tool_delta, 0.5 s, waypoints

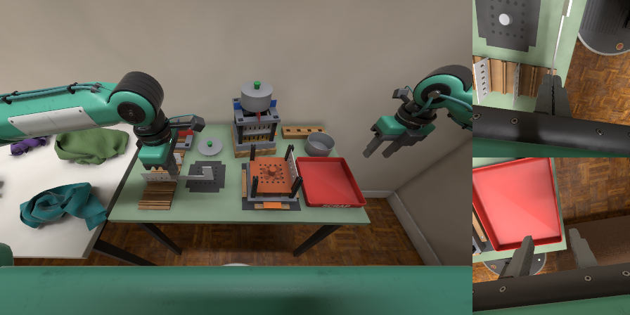R 424 389 341, 0 100 1, 100 0 -1, 48. L -169 374 269, 0 100 0, -1 0 -100, 1. Base. Head 0 50. Camera 576, 0 77 64, 100 0 0

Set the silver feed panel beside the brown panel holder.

R500500500 L356471581500500500499 B500500500
